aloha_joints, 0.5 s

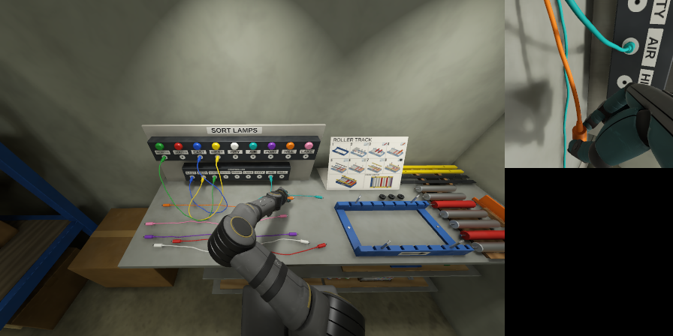R joints -62 67 -61 109 -27 -4 41, 561 -24 61, 14 -69 -71, 98 19 0, 4, tips 14 28 104, 14 50 105, 5 38 52. Torso joints 581. Base. Head 0 42. Camera 24 160 740, 75 0 -66, 0 -100 0
[-1.085, 1.172, -1.056, 1.904, -0.472, -0.062, 0.708, 0.04, 0.014, 0.028, 0.104, 0.014, 0.050, 0.105, 0.005, 0.038, 0.052, 0.581, 0.000, 0.000, 0.000, 0.001, 0.725]

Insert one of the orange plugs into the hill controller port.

[-1.068, 1.226, -1.175, 2.017, -0.528, -0.604, 0.528, 0.00, 0.014, 0.038, 0.101, 0.015, 0.039, 0.101, 0.005, 0.038, 0.052, 0.581, 0.000, 0.000, 0.000, 0.002, 0.725]
